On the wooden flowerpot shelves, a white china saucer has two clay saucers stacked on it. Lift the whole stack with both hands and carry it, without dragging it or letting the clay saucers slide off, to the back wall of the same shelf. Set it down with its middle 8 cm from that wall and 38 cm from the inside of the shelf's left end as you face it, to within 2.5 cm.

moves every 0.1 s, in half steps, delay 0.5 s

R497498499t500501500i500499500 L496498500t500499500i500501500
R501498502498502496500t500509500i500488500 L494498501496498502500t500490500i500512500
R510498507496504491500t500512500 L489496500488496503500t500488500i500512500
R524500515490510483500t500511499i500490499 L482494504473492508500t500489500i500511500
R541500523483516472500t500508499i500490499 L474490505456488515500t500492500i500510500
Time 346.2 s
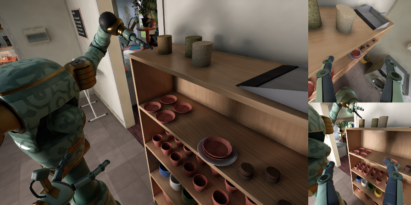C532 R457567302529507596596495472083t500451596i500549597e399607270 L489533396579550464478468408083t500550596i500451597e423544454

R558500531473520459500t500506500i500489500 L466484508439482521500t500494500i500511500
R572502538464522448500t500505500i500488500 L463476510425478524500t500495500i500511500
R577502540455522439500t500505500i500488500 L464470507416478528500t500495500i500511500
R577504540449520435500t500506500i500488500 L468464506413478532500t500494500i500512500
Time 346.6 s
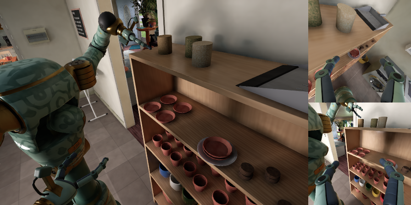C532 R459566303531508595595490470067t500461597i500538597e400607270 L488532396579549463481462409067t500539597i500462597e422544454

R574506537444514433500t500507500i500488500 L476460504412480533500t500493500i500512500
R570506535437510432500t500508500i500495500e546494519 L484456498412484533500t500492500i500506500
R565506532434506431500t500511500i500495500 L499452487413488532500t500488500i500506500
R561506530431502432500t500512500 L516450473415490531500i500502499
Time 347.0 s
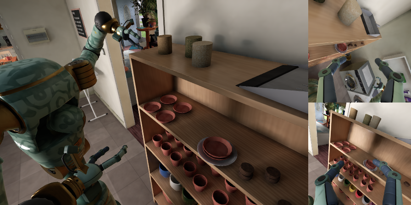C532 R473567310548515586581454463046t500468596i500526597e408607273 L482528397577541452501423436047t500532597i500474597e413548453

R556506528428498431500t500504499i500490497 L538456448426494526500t500490497i500517494
R553504525425496430500t500514494i500476488 L560468419443500519500t500496500i500501500e544404496
R544502520429494438500t500505499i500493498 L569486408466502508500t500490497i500513495e550380480
R535502515436492445500t500512496i500489494 L562504413487504501500t500500501i500494502e531358451
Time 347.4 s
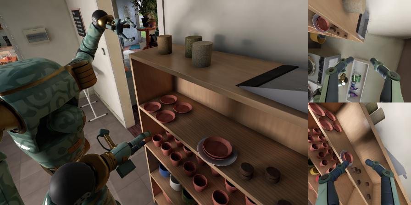C532 R489569318565521573543410488027t500477596i500515597e419606277 L478520398576524440528404497027t500523597i500485597e406549452

R530500513441490452500t500496503i500513505 L553516417501504497500e514332408
R525498511443490455500 L546524421509502496500e529344389
R522498510446490456500 L545534423515500494500e561394411
R523498512446490456500 L551538432518494492500e588442441
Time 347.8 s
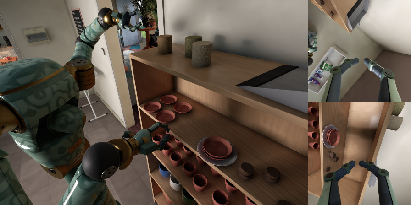C532 R502570324575522562495408539000t500491594i500500592e426603277 L488511385575507435543420541008t500512596i500493595e410536451

R526498515438488453500 L557550437523490492500e603464452
R529496516430484446500 L559564436529484491500e618476445
R528494514424482442500 L557578442536476493500e626492444
R526494510419480440500 L552590455539468494500e628510443
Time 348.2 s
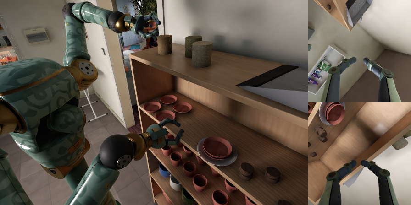C532 R509570327579521558464440572010t500488596i500509596e431598274 L500515368574507433543418539012t500512596i500489597e415503434

R526492508416478439500 L539594474536460497500e621526446
R526490508416478439500 L525594493533454501500e611540450
R523490507419478442500 L512588512529454502500e599548456
R520492506425478444500 L498578525522454501500e583552461
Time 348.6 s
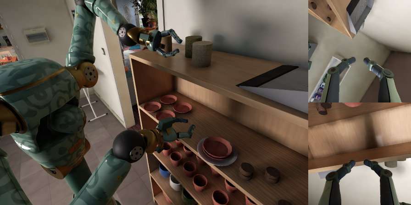C532 R516570330580519556443496582014t500487597i500512597e436591271 L513527354580514442534410527013t500512596i500488597e436494422

R517492503432478451500 L487566530516458502500e569552467
R514492502440480459500 L483556530512462503500e554550474
R510492502451484465500 L481542526510468502500e543544479
R505494502463488471500 L481532522507476501500e532536484
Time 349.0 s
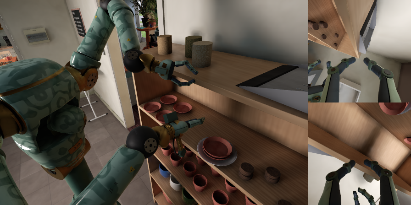C532 R522569331580519557447566553014t500487597i500512597e441579267 L521548349593524473528405512013t500512596i500488597e461498411

R503496501473492479500 L485522515503484501500e521526488
R501498502482494488500 L490514511502490499500e514518492
R498498501491496495500 L492506506502494499500e508510494
hold
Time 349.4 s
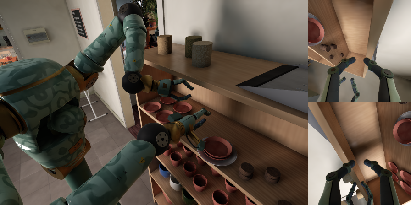C532 R527567332578520560470595506014t500487597i500512597e446564264 L520562356596528504527404508013t500512596i500488597e476509404

hold
hold
hold
hold
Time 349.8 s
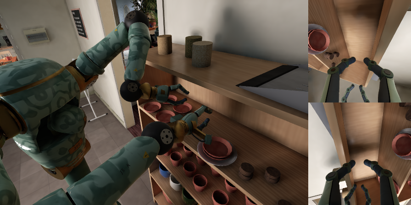C532 R528567332577521561483598487014t500487597i500512597e447558264 L517566359595528516526404509013t500512596i500488597e480515402

R493498503 L496498500
L494498501
R494498501
L496498500
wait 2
R496504500 L497502499
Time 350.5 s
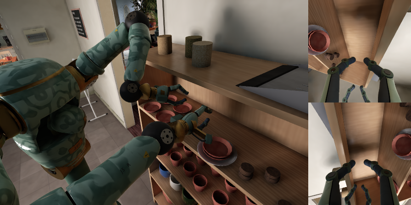C532 R528567332576521561483598487014t500487597i500512597e447557264 L517566359595528516526404509013t500512596i500488597e481515401

R496512500e503500501 L497512499e502516499
R496522500e503504501 L496522500e500528500
R496532502e503514501 L496532502e500538500
R496540502e503524503 L496540502e503542497
R496550502e503534503 L496550502e506548493
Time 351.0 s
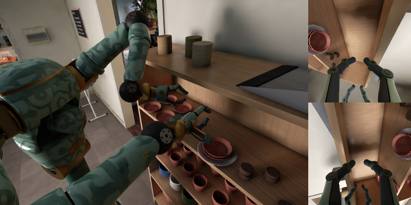C532 R528567332576521561483598487014t500487597i500512597e447557264 L517566359595528516526404509013t500512596i500488597e481515401

R496550500e503536503 L497550499e506548493
R496544500e503534501 L497542499e503544497
R496538500e503532501 L496538500e501542497
R494540501e503534503 L496540500e502542499
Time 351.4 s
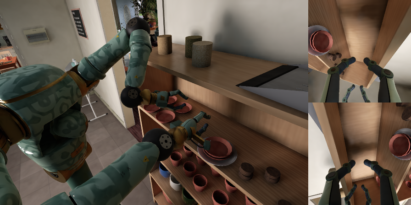C532 R528573332576521561483598487014t500487597i500512597e447559264 L517572359595528516526404509013t500512596i500488597e481520401

R496538500e503532503 L496538500e502542499
R498536501e503532503 L497536499e500540500
R498538501e503534503 L497538499e500542500
R496542500e503536501 L498542501e502544499
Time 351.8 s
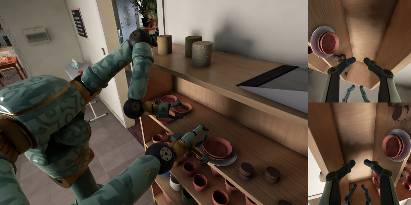C532 R528583332576521561483598487014t500487597i500512597e447567264 L517582359595528516526404509013t500512596i500488597e482529401

R496542500e503538501 L496542502e504544498
R496540500e503536503 L496540500e503542497
R496538502e503534503 L496536500e501540497
R496538502e503534503 L497536499e501540497
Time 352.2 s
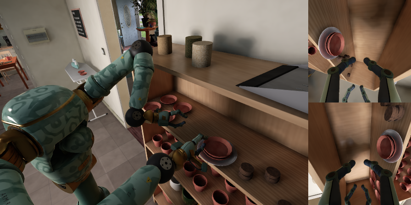C532 R528592332576521561483598487014t500487597i500512597e448575264 L517591359595528516526404509013t500512596i500488597e482538401

R496538500e503536501 L497540499e502542499
R496540500e503538501 L497542499e502544499
R497542499e503538503 L496542502e502544499
R498540501e503536503 L496540502e502542499
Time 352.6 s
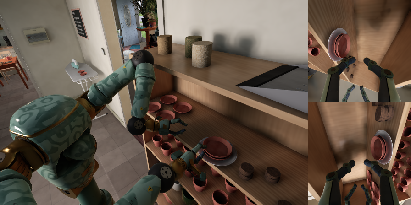C532 R528601332576521561483598487014t500487597i500512597e448583264 L517600359595528516526404509013t500512596i500488597e482547401

R496538502e503534503 L497538499e502542499
R496538500e503534501 L497538499e502542499
R496536500e503532501 L496534500e500540500
R496526500e503524501 L496526502e497536503
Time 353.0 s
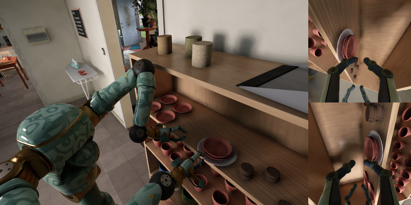C532 R527610332576521561483598487014t500487597i500512597e448591264 L517609359595528516527404509013t500512596i500488597e482556400

R496516500e503512503 L498516501e497524503
hold
L496500500
hold
